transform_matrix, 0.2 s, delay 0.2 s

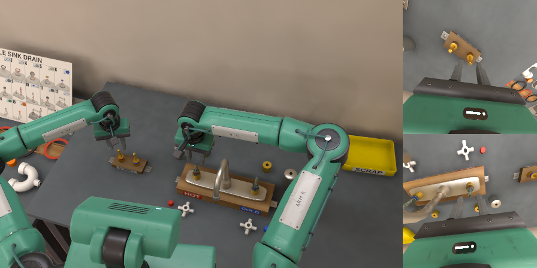R 534 -69 158, 0 0 -100, 22 97 0, 32. L 602 210 107, 0 0 -100, -23 97 0, 32. Base. Camera -222 -188 1260, 61 8 -79, 9 -100 -3
right matrix: -0.975 0.223 0.002 0.534 0.223 0.975 0.001 -0.069 -0.001 0.002 -1.000 0.158; gripper: 0.032
left matrix: -0.973 -0.229 -0.001 0.602 -0.229 0.973 -0.003 0.210 0.002 -0.003 -1.000 0.107; gripper: 0.032
base: 0.000 0.000 0.000

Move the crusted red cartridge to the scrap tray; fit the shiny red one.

right matrix: -0.975 0.223 0.001 0.533 0.223 0.975 0.001 -0.070 -0.001 0.001 -1.000 0.116
left matrix: -0.973 -0.230 -0.001 0.608 -0.230 0.973 -0.003 0.210 0.002 -0.003 -1.000 0.066
